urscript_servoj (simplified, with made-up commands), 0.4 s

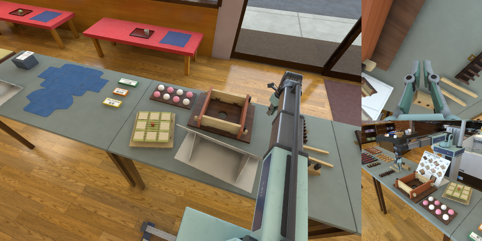R joints 5 88 142 137 0 -88 -40, 786 -70 137, 0 0 -100, 57 -82 0, 6. Torso joints 704. Base. Camera 25 195 886, 57 20 -79, 33 -94 0
servoj([0.0954, 1.5320, 0.142, 0.137, 0.0021, -1.5278, -0.7058])
rq_move(239)
set_torso([0.704])
set_base([0.000, 0.000, 0.0000])

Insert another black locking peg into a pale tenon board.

servoj([0.1935, 1.5288, 0.115, 0.110, 0.0002, -1.5273, -0.0453])
rq_move(154)
